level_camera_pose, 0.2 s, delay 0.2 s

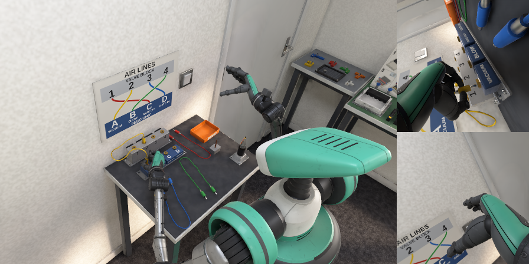R 179 624 978, -93 20 30, 19 -43 88, 96, tips 15 -12 123, 21 106 124, 4 106 125, -13 107 122, -28 104 102. L -121 1002 884, -74 34 58, -61 4 -79, 2, tips 17 -34 106, 18 -57 108, 6 -45 62, -10 -43 55, -22 -42 50. Base. Camera 1076, 8 68 73, 99 -11 0
R545656495407520530519457588096t500500500i500500500m500500500r500500500l500500500 L470751471426534558439504421002t500500500i500500500m500500500r500500500l500500500 B500500500

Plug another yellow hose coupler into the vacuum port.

L470752471426534558439503421000t502487494i503512493r499500500
